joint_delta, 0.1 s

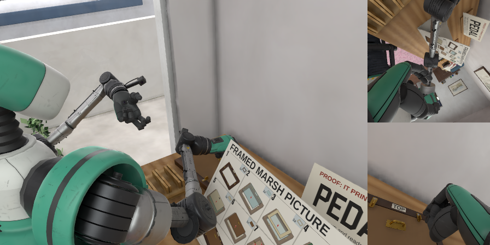R joints 48 11 -44 68 -31 -81 80, 677 -200 59, 37 -35 -86, 63 -59 51, 0, tips 21 44 80, 17 48 125, 6 43 74, -10 40 66, -22 39 60. L joints 54 22 -29 91 120 -96 125, 414 -17 345, -45 -81 38, 21 32 93, 51, tips 15 -14 124, 24 -79 125, 6 -80 125, -10 -41 66, -22 -39 60. Torso joints 285. Base. Camera -221 -544 714, 76 46 -46, 48 -87 -8

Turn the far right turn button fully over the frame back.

R457562517663530463429500t500500500i500499499m500500500r500500500l501500500 L500500500501500500500501t500500500i500499500m500500500r500500499l500500500 B500500500
